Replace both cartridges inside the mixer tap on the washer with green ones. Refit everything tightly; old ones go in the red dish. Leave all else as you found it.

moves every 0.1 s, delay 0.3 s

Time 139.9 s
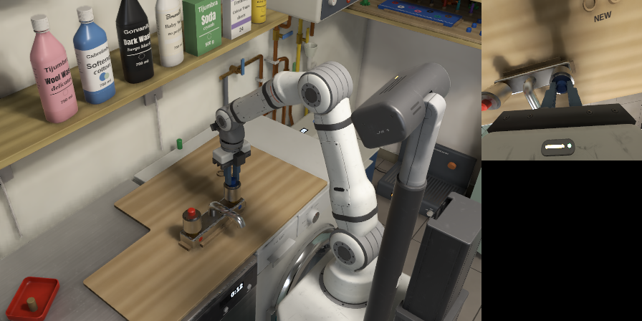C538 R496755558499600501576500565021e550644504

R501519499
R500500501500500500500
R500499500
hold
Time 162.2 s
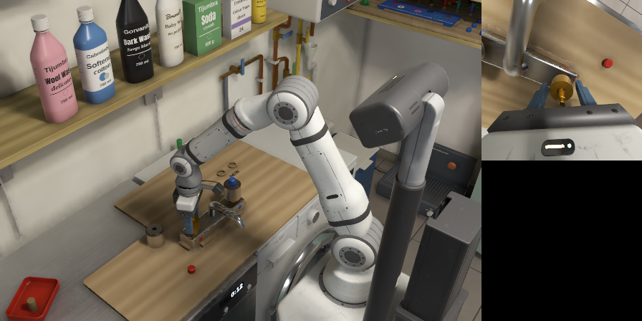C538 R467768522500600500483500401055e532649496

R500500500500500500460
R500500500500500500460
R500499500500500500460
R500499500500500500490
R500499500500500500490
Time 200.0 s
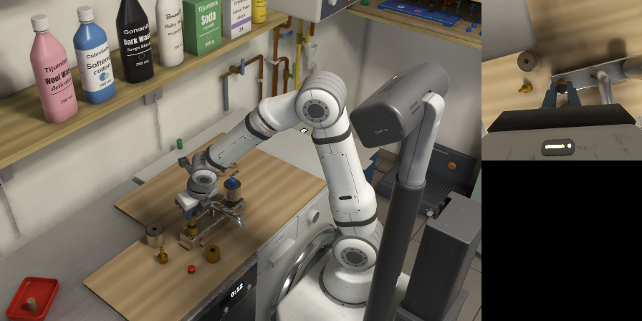C538 R467759523476594525575502566019e546642487

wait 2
R499499499500499500500
R490497495500496500500
R478494489500492500500
R464498482500489500500
R454501478500489500500
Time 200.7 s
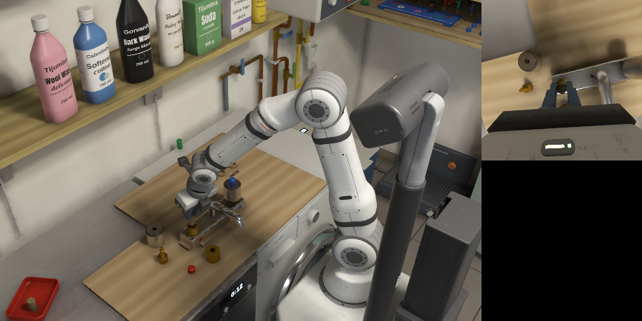C538 R466759523476594525574501567019e546642487

R449503475500489500500
R449503474500489500500
R450503474500488501500
R449503475500489501500
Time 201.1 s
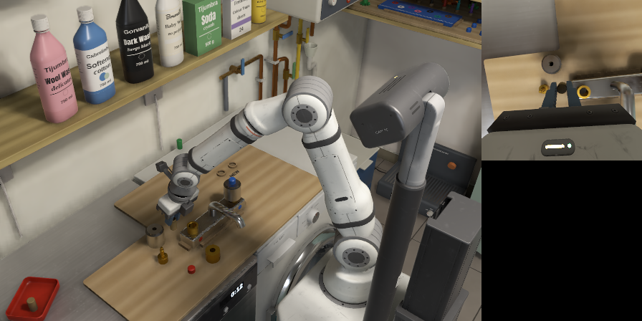C538 R451758515473594521564501577019e539644486

R449504475500489500500
R449505475499489500500
R450506474499489501500
R450505475500489501500
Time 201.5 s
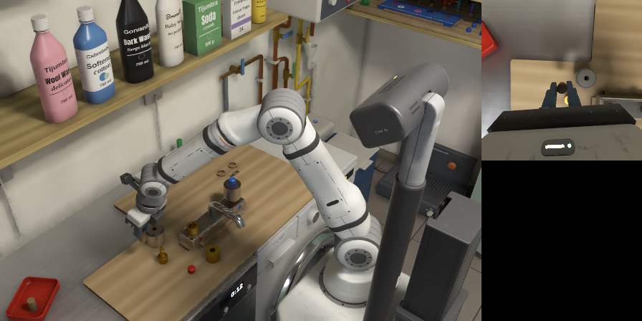C538 R430759505470594517551501586019e525650485

R450505474500489501500
R449506475500489500500
R450507475500489500500
R450507475500489501500
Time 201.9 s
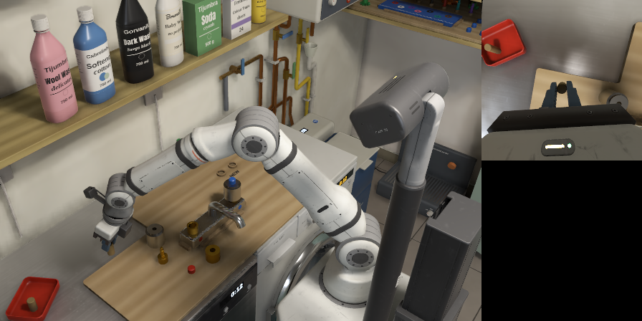C538 R410762494468594512537501593019e512660482

R450507474499489501500
R450507475500489501500
R453508477500489501500
R458508479500489501500
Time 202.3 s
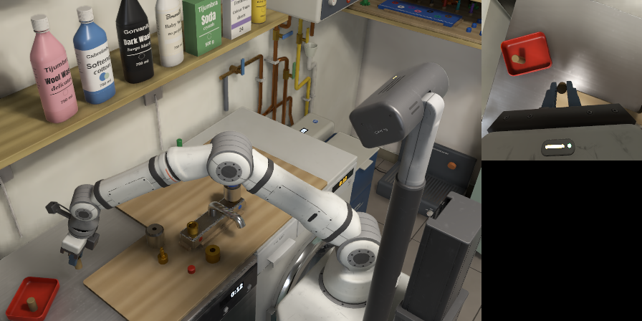C538 R390764484467594507523501597019e498674479

R467507483500489501500
R476506488500489501500
R487503493499493501500
R496500498
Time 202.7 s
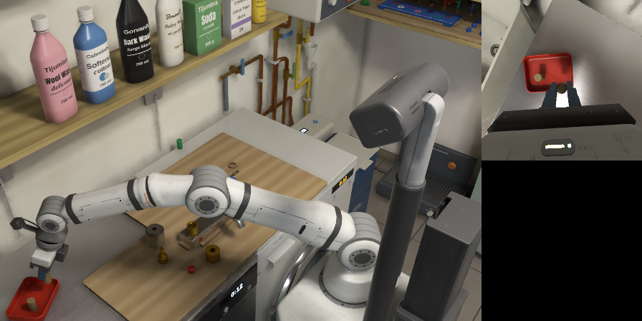C538 R372768474466594502507501600019e485695476

R500499500500500500500
hold
hold
R500499500
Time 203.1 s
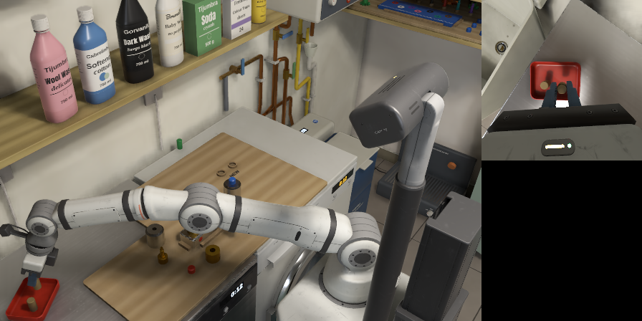C538 R367769472466594498499502600019e480708475

R500500500
R500503500500499500500
R501505500
R501505500
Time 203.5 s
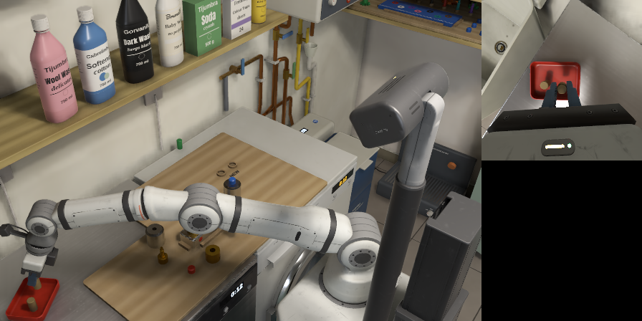C538 R367769472466594499499501600019e480708475

R500505500
R500506500
R500506500
R501505500
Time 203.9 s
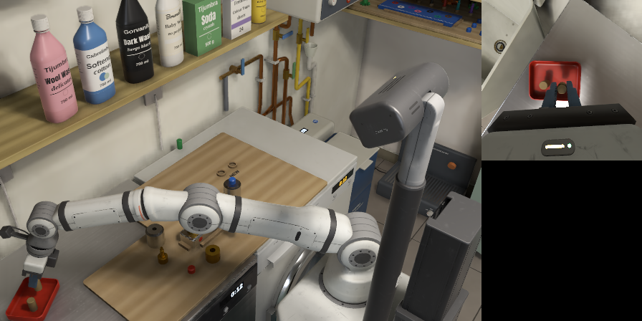C538 R367771472466594498498501600019e480708475

R501506500
R500506500
R500505500
R500505500
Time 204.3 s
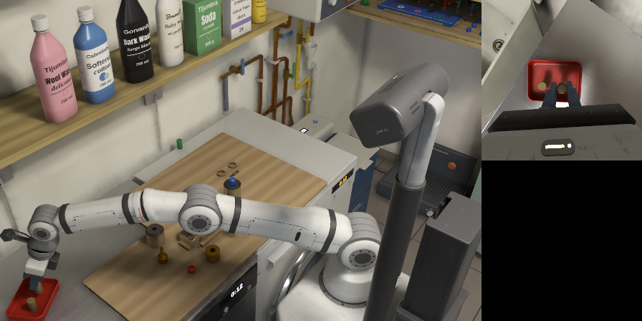C538 R367774472466594498498501600019e480709475

R500505500
R500506500
R500506500
R501506500
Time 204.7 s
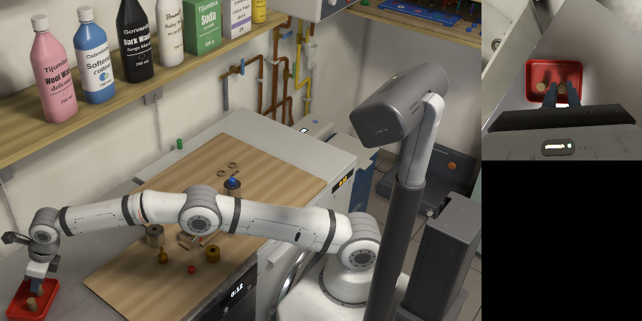C538 R367776472466594498498501600019e480710475

R501506500
R500506500
R500500500
hold
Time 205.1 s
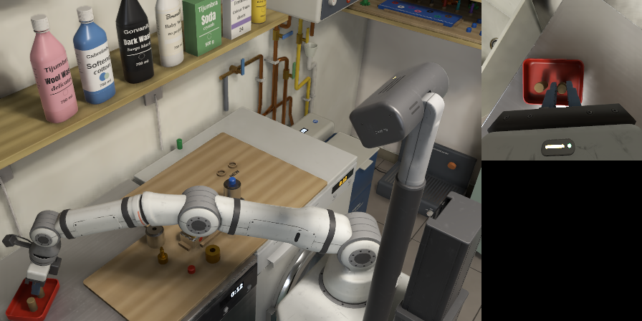C538 R367778472466594498498501600019e479710475

hold
hold
hold
hold
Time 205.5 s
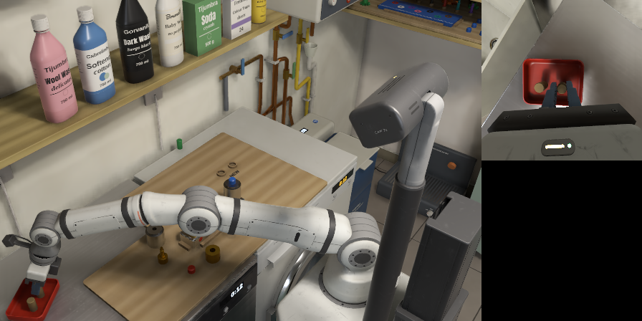C538 R367778472466594498498501600019e479710475

R500500500500500500513
hold
hold
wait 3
R500497500
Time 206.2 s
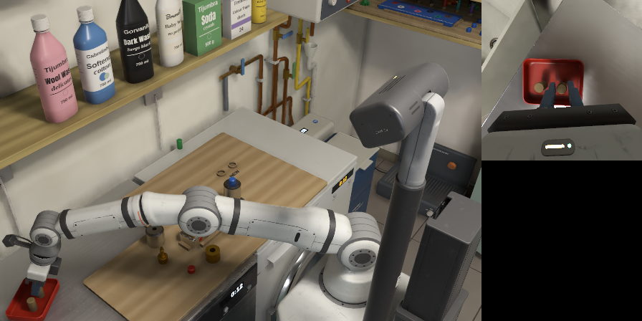C538 R367778472466594498498501600028e479711475

R500494500
R500488500
R500484500
R503482505500502500504
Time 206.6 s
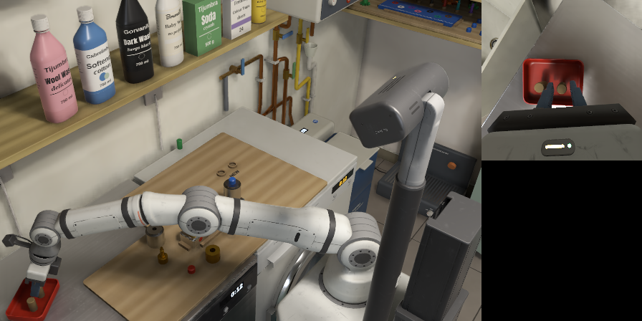C538 R367778472466594498498501600032e479710475

R507483515500505501500
R514485529500507501500
R520488542500508501500
R523492550500508501500
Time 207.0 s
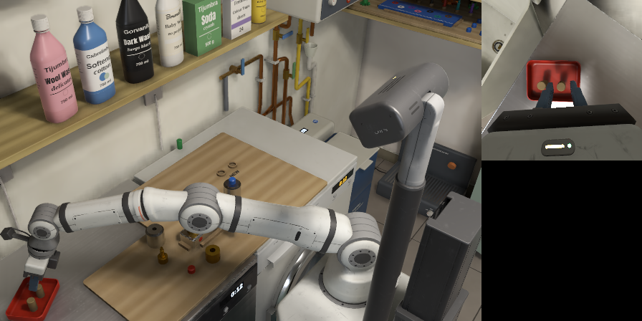C538 R368772473466594499500501600036e480708475

R525495553500508500500
R525496553500508500500
R525497553500508501500
R525497553500508501500
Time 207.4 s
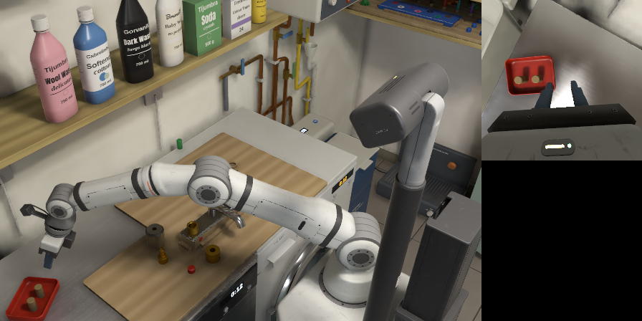C538 R375768490464593503511501599036e486693482

R525498553501508500500
R525499553501508500500
R525500553500508501500
R526499553500508501500
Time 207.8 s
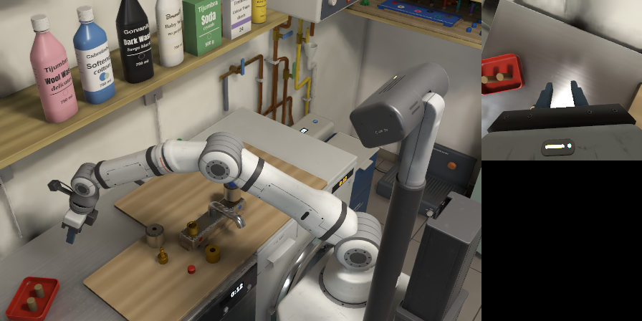C538 R385767512464593506522502598036e493683491

R525500553501508500500
R525500553501508500500
R525500553500508501500
R525500553500508501500
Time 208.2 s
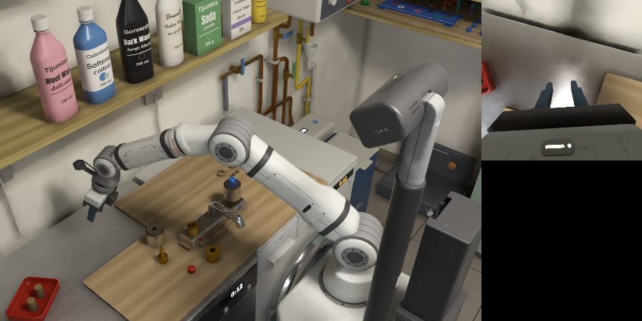C538 R396766534464593511533502595036e498678500

R525501553501508500500
R525501553501508500500
R525501554501508501500
R525501554501508501500
